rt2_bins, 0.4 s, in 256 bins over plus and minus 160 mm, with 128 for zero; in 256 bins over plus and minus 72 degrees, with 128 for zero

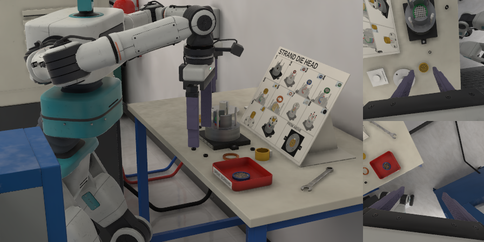R 479 -345 225, 0 0 -100, 0 -100 0, 128. L 338 362 121, 0 0 -100, -82 -58 0, 62. Base. Camera 762 -1642 706, -23 92 -32, 97 24 -2

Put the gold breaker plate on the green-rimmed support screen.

0 128 128 128 128 128 128 0 122 139 71 128 128 128 131 128 128 128
